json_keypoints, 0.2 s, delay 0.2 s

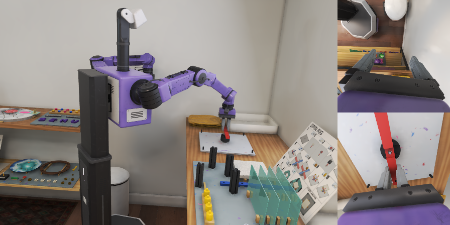R 652 -156 84, -1 0 -100, -79 61 1, 19. L 388 352 232, 0 0 -100, 71 71 0, 94. Base. Camera -562 -1345 666, 53 80 -29, 84 -54 5
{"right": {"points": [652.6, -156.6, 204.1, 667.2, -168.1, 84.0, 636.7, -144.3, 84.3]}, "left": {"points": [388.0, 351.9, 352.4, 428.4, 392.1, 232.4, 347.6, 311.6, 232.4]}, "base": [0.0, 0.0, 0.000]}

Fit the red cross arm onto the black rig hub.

{"right": {"points": [652.0, -155.9, 202.3, 659.3, -161.7, 82.3, 643.5, -149.4, 82.4]}, "left": {"points": [388.0, 351.7, 352.4, 428.4, 391.9, 232.4, 347.6, 311.4, 232.4]}}
